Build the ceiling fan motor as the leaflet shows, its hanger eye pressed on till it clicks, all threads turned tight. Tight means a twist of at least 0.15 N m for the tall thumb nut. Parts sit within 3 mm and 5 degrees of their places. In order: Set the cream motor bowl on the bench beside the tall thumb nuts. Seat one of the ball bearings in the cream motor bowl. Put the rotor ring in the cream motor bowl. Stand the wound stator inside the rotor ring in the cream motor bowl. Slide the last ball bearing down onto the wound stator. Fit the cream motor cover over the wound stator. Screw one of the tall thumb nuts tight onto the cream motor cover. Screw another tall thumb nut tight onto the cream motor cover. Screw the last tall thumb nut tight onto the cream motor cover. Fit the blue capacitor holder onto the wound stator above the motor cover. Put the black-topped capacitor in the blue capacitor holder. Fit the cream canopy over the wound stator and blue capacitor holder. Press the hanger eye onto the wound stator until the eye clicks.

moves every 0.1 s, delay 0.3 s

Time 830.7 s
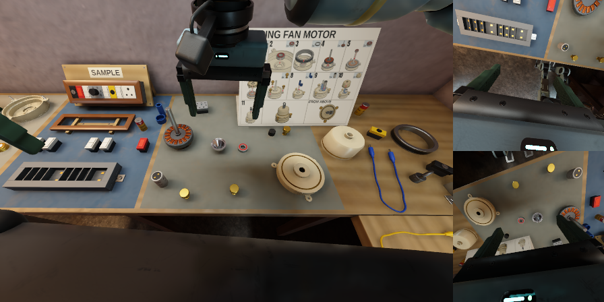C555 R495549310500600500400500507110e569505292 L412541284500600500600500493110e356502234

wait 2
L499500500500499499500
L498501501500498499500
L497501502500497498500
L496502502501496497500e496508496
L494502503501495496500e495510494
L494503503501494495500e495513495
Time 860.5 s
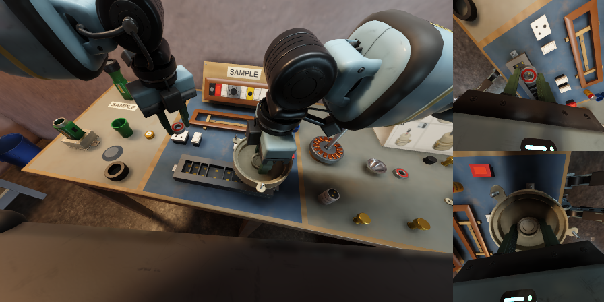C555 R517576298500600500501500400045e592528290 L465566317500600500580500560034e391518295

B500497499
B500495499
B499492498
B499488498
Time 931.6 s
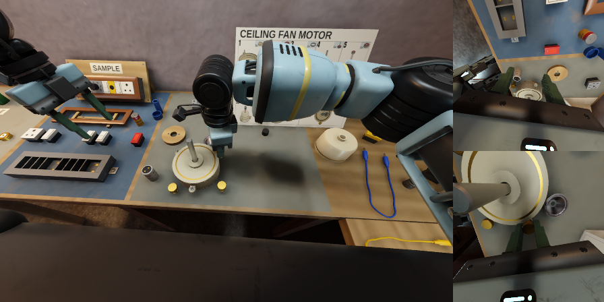C555 R491591316500600500479500598023e565533298 L415566318524597490539500592058e358532263

R500501500500455500500
R500501500500446500500e500500500
R500500500500444500500
R500499500501443500500
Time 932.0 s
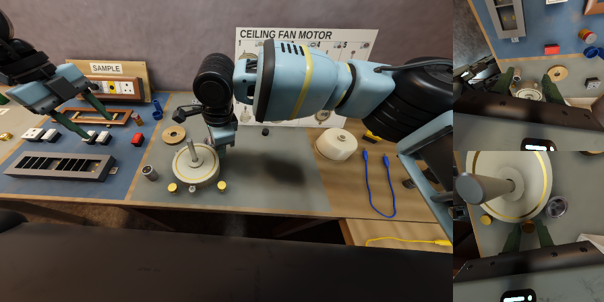C555 R491590316500600500463500593032e566533298 L415566318524597490539500592058e358532263

R500500500500443500500e500501500
R500500500500443500500
R499500500500443500500
R500500500500444500500e500500500
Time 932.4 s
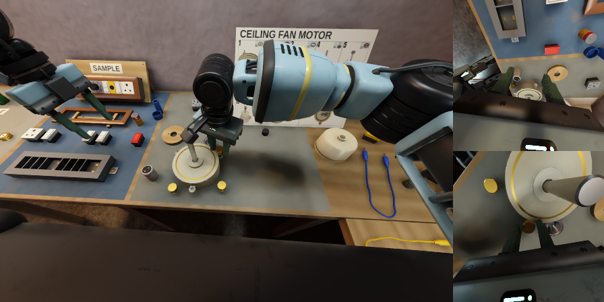C555 R491590316500600500407500537032e566534298 L415566318524597490539500592058e358532263

R500500500501444500500
R500500500501443500500
R500500500500443500500e500500500
R500500500500443500500
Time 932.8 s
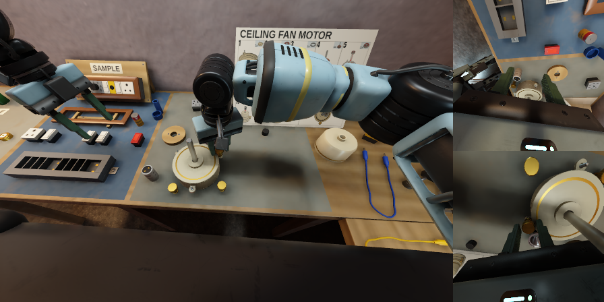C555 R491590316500600500410500456032e566534298 L415566318524597490539500592058e358532263

R500500500501443500500
R500500500501444500500e500500500
R500500500500444499500
R500500500500443499500
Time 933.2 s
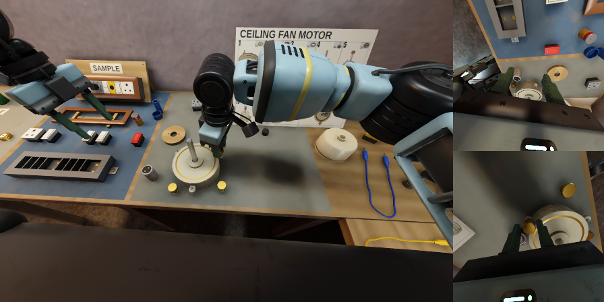C555 R491590316500600500473500404032e566534298 L415566318524597490539500592058e358532263

R500501500500443500500e500500500
R500500500501444501500
R500500500501444500500
R500500500500443500500e500500500
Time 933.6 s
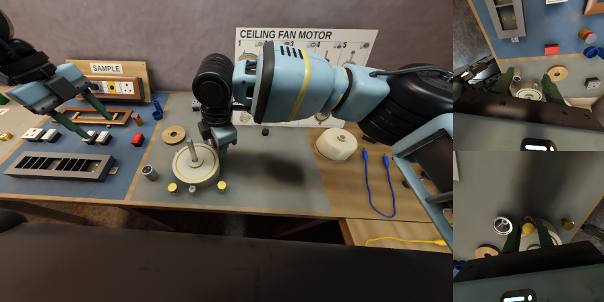C555 R491590316500600500553500415032e565535298 L415566318524597490539500592058e358532263

R500500500500443500500
R500500500501443500500
R500500500501443500500e500500500
R500500500500443500500
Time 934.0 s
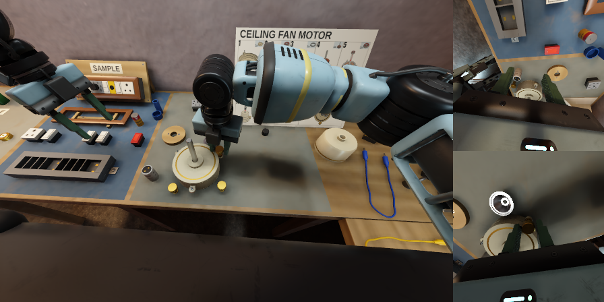C555 R491590316500600500598500482032e566535298 L415566318524597490539500592058e358532263

R500500500500448500468
R500500500500469500500
R500500500500495500500
R500500500500523500500e500496500
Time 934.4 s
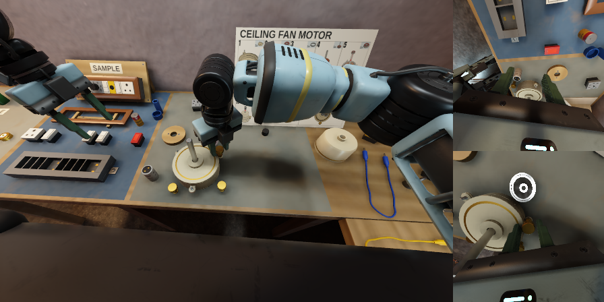C555 R491590316500600500579500561032e566535298 L415566318524597490539500592058e358532263

R500500500500545500500
R500500500500555500500
R500500500500557500500e500499500
R500500500500557500500
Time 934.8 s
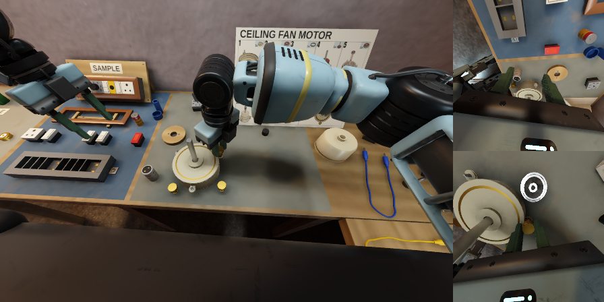C555 R491590316500600500570500571023e566535298 L415566318524597490539500592058e358532263

R500500500499557500500
R500500500499556500500e500499500
R500500500500557501500
R500500500500557500500
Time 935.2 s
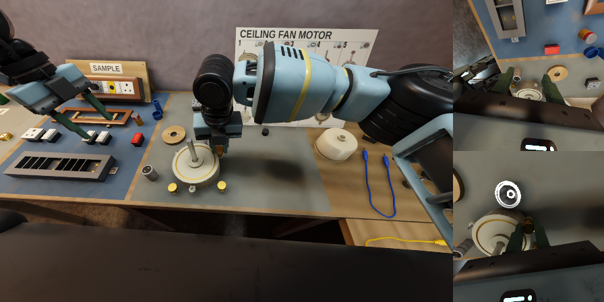C555 R491590316500600500600500497023e566535298 L415566318524597490539500592058e358532263

R500499500500557500500e500498500
R500499500500557501500
R500499500500556501500
R500499500500556500500e499498500
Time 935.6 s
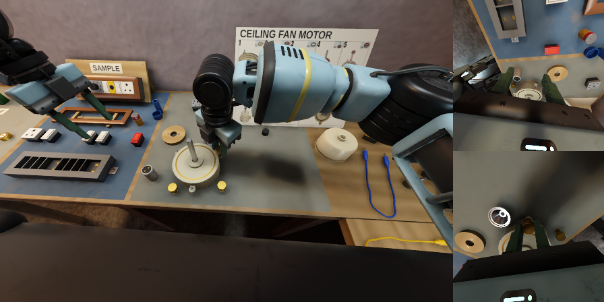C555 R491590316500600500565500424023e566535298 L415566318524597490539500592058e358532263

R500499500499557500500
R500499500499557501500e500497500
R500499500500557501500
R500499500499557500500
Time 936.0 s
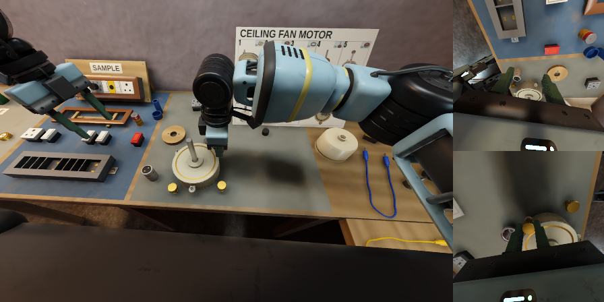C555 R491590316500600500488500401023e566534298 L415566318524597490539500592058e358532263

R500499500499557500500e500499500
R500499500500557501500
R500499500500556501500
R500499500500556501500e500499500
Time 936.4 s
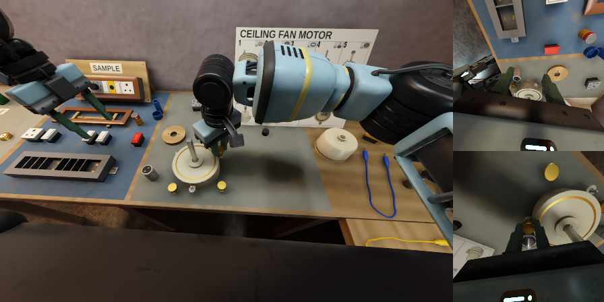C555 R491590316500600500418500443023e566534298 L415566318524597490539500592058e358532263

R500499500499557501500
R500499500499557501500e500497500
R500499500500557501500
R500499500500557500500
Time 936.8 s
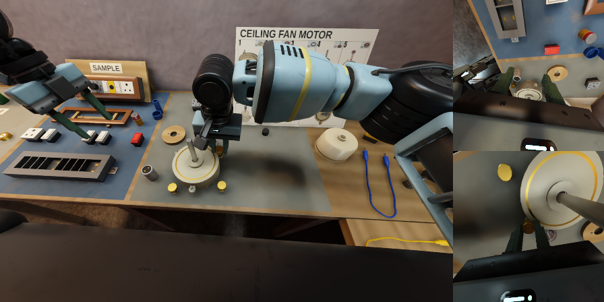C555 R491590316501600500402500522023e565534298 L415566318524597490539500592058e358532263

R500499500500553500500e500498500
R500499500500533500500
R500499500500513500500
hold
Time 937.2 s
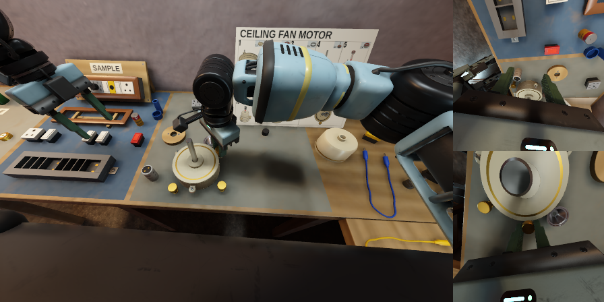C555 R491590316500600500451500587023e566533298 L415566318524597490539500592058e358532263

hold
R500499500500497500510
R500499500500492500509
R500500500500475500500
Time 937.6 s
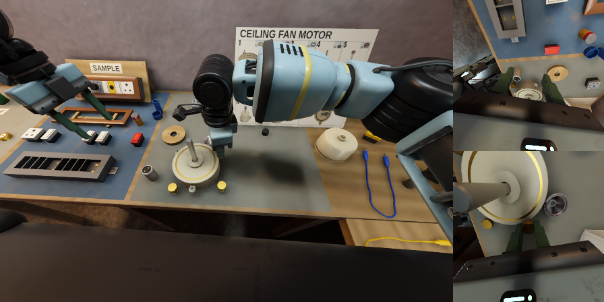C555 R491590316500600500480500598023e565533298 L415566318524597490539500592058e358532263

R500501500500457500500e500500500
R500500500500448500500
R500500500500446500500
R500500500500446500500e500502500
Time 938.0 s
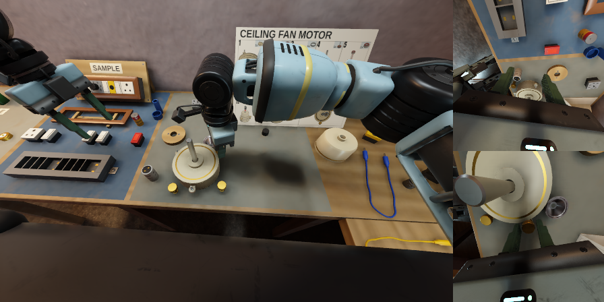C555 R491590316500600500463500593032e566533298 L415566318524597490539500592058e358532263

R500500500500446500500
R500500500501446500500e500499500
R500500500501446500500
R500500500500446500500
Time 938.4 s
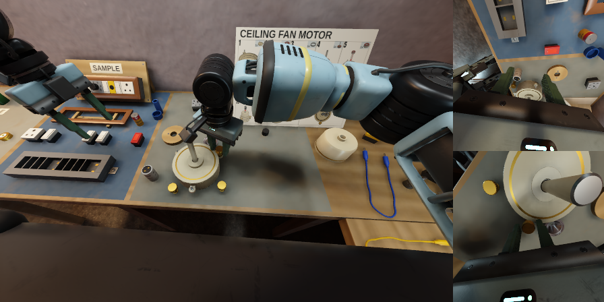C555 R491590316500600500409500540032e566534298 L415566318524597490539500592058e358532263

R500500500500446500500e500500500
R500500500500446500500
R500500500501446500500
R500500500500446500500e500500500
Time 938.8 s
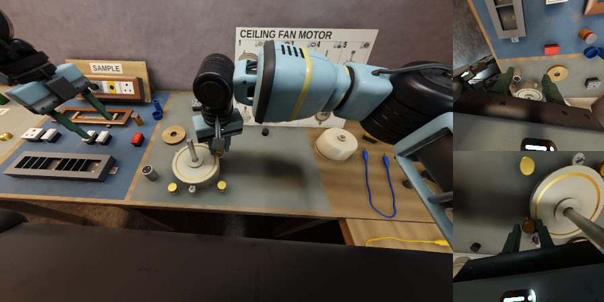C555 R491590316500600500407500463032e566534298 L415566318524597490539500592058e358532263

R501500500500446500500
R500500500501446500500
R500500500501446500500e500500500
R500500500501446499500
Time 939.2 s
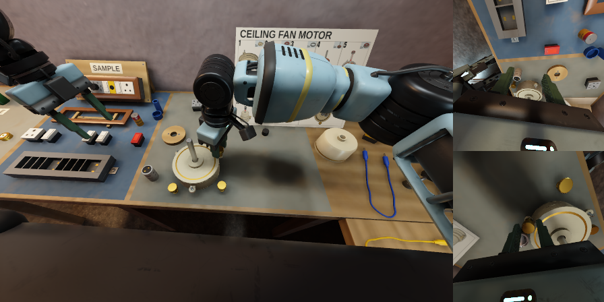C555 R491590316500600500462500408032e566534298 L415566318524597490539500592058e358532263

R500500500500446499500
R500500500500446500500e500500500
R500500500500446500500
R500500500501446500500
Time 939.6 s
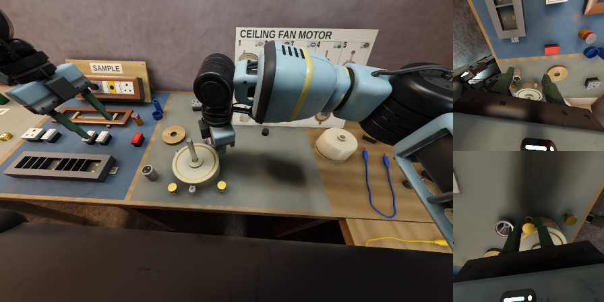C555 R491590316500600500539500408032e566535298 L415566318524597490539500592058e358532263

R500500500500446500500e500500500
R500500500500446500500
R500500500500446500500
R500500500500445500500e500499500
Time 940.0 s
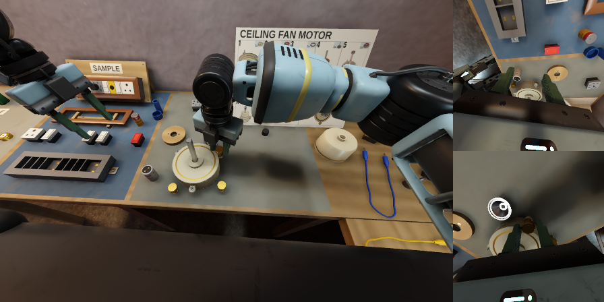C555 R491590316500600500593500464032e566535298 L415566318524597490539500592058e358532263

R500500500500450500488
R500500500501470500500
R500500500500495500500
R500500500500524501500
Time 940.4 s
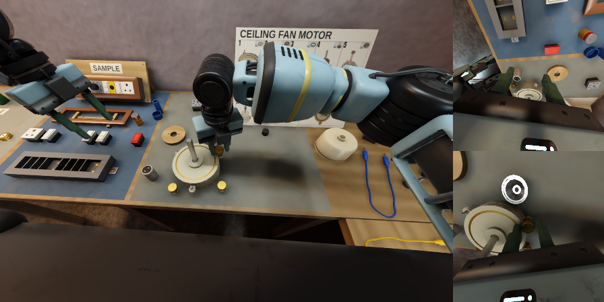C555 R491590316500600500591500542032e566535298 L415566318524597490539500592058e358532263

R500500500500545500500e500499500
R500500500500555500495
R500500500499557500500e500498500
R500500500499557500500
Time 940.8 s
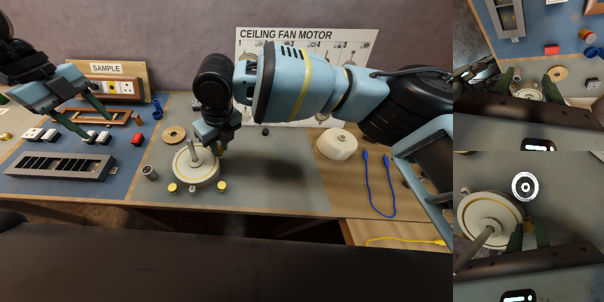C555 R491590316500600500585500552024e566535298 L415566318524597490539500592058e358532263

R500500500500556500500
R500500500500557500500e500499500
R500500500500557500500
R500500500500557500500
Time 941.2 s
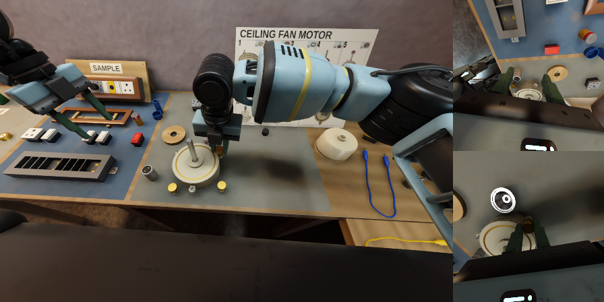C555 R491590316500600500596500473024e566535298 L415566318524597490539500592058e358532263

R500500500500556500500e500498500
R500500500500556500500
R500500500500557501500
R500500500500557501500e500497500
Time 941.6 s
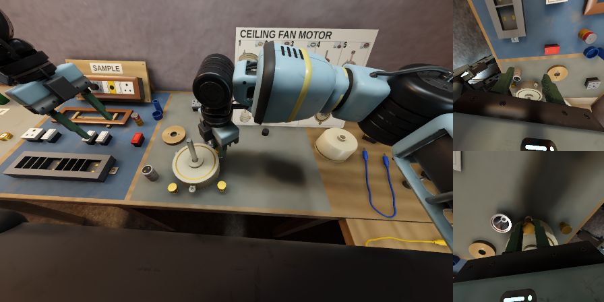C555 R491590316500600500545500411024e566535298 L415566318524597490539500592058e358532263

R500500500499557500500
R500500500499557500500
R500500500499557500500
R500500500500557500500e500499500
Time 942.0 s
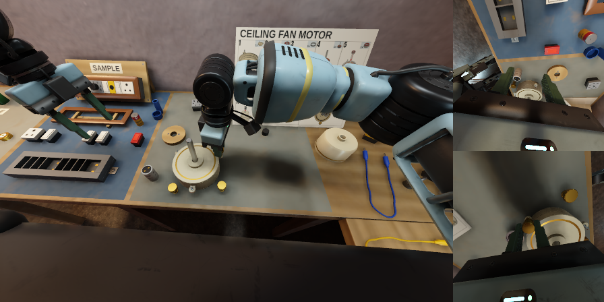C555 R491590316500600500464500407024e566534298 L415566318524597490539500592058e358532263

R500500500500557500504
R500500500500557500500e500497500
R500500500500554501490
R500500500500540501500
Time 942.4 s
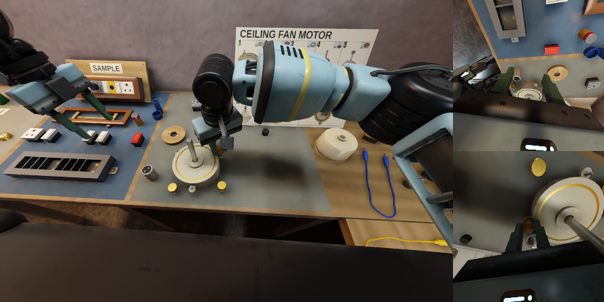C555 R491590316500600500407500464024e565534298 L415566318524597490539500592058e358532263

R500500500500527500500
R500500500500529500500e499496500
R500500500500534500500
R500500500500525501500
